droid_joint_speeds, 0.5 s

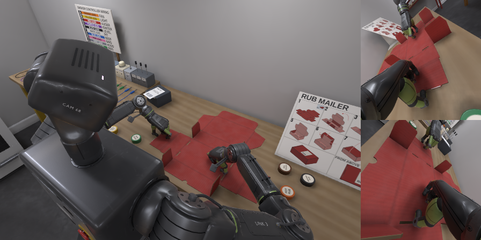R joints 47 37 -66 96 64 -52 -21, 471 -76 -1, 9 -3 -100, 36 93 1, 27, tips 16 17 106, 16 75 107, 6 43 74, -10 40 66, -21 39 59. L joints 30 39 -25 77 85 -80 -73, 479 251 -1, 2 -9 -100, -16 98 -9, 28, tips 15 -17 107, 16 -76 107, 6 -43 74, -10 -40 66, -21 -39 59. Torso joints 426. Base. Camera -103 -349 797, 60 49 -64, 59 -80 -6

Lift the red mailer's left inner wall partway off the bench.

[0.00, 0.00, 0.00, 0.00, 0.00, 0.00, 0.00, 0.66, 0.000, 0.000, 0.000, -0.002, 0.004, 0.001, 0.000, 0.000, 0.000, 0.000, 0.000, 0.000, 0.000, 0.000, 0.000, -0.03, 0.02, 0.13, 0.05, 0.20, -0.05, -0.01, 0.72, 0.002, 0.000, -0.002, 0.000, 0.000, 0.000, 0.000, 0.000, 0.000, 0.000, 0.000, 0.000, 0.000, 0.000, 0.000, 0.000, 0.000, 0.000, 0.000]
